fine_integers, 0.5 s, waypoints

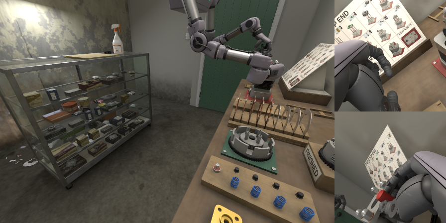R 506 39 1016, -29 96 1, 96 29 5, 12, tips 16 32 124, 22 60 125, 5 59 125, -12 43 56, -28 40 51. L 431 315 1052, 0 0 -100, -100 0 0, 13, tips 15 -27 109, 23 -66 110, 5 -43 74, -11 -40 66, -27 -37 59. Base. Camera 491 -970 1143, -50 73 -46, 82 57 1
50578,3909,101577,-9571,-13550,-10304,1199,1645,3222,12433,2156,5958,12512,500,5886,12465,-1177,4297,5621,-2767,3979,5061,43129,31454,105156,22232,-22159,0,1298,1533,-2678,10862,2265,-6638,10969,500,-4314,7384,-1130,-3995,6575,-2702,-3749,5926,0,0,0

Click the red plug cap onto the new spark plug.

50387,3897,100818,-9734,-13573,-10221,0,2087,7419,10136,1956,3756,11500,500,4044,11451,-1157,4213,5587,-2766,3982,5054,43069,31514,105181,22230,-22157,-11,1321,1550,-2720,10805,2287,-6641,10965,500,-4330,7356,-1154,-4009,6544,-2714,-3776,5895,10,-8,1
